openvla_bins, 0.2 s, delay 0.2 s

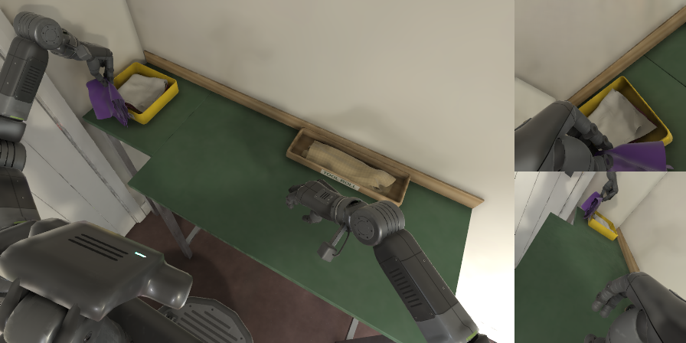R 104 95 728, -17 38 91, -63 -75 19, 29, tips 15 25 125, 24 69 125, 6 68 125, -10 40 66, -22 39 59. L -441 -269 883, -7 58 81, -49 69 -54, 0, tips 15 -35 125, 23 -49 125, 2 -46 125, -10 -43 56, -22 -42 51. Base. Camera 775, 4 -52 -85

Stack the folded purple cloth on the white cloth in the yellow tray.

128 128 128 128 128 128 76 128 128 128 128 128 128 128 128 128 128 128 128 128 128 128 133 123 137 124 126 129 0 128 128 128 128 128 128 128 128 128 128 128 128 128 128 128 128 128 128
